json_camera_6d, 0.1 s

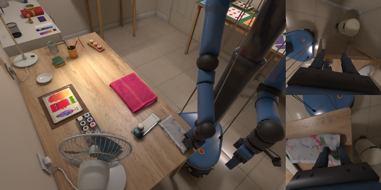R 247 270 953, -16 52 84, 58 74 -34, 35. L 384 284 729, -21 72 66, -77 29 -56, 52. Base. Camera 1656, 5 -64 -76
{"right": {"position": [0.247, 0.270, 0.953], "rotation": [0.798, -0.436, 0.416, 0.582, 0.737, -0.344], "gripper": 0.035}, "left": {"position": [0.384, 0.284, 0.729], "rotation": [0.599, 0.629, -0.496, -0.773, 0.291, -0.564], "gripper": 0.052}, "base": [0.000, 0.000, 0.000]}

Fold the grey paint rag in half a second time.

{"right": {"position": [0.243, 0.268, 0.958], "rotation": [0.803, -0.429, 0.414, 0.572, 0.747, -0.337], "gripper": 0.031}, "left": {"position": [0.383, 0.284, 0.729], "rotation": [0.599, 0.629, -0.496, -0.773, 0.291, -0.563], "gripper": 0.052}, "base": [0.000, 0.000, 0.000]}
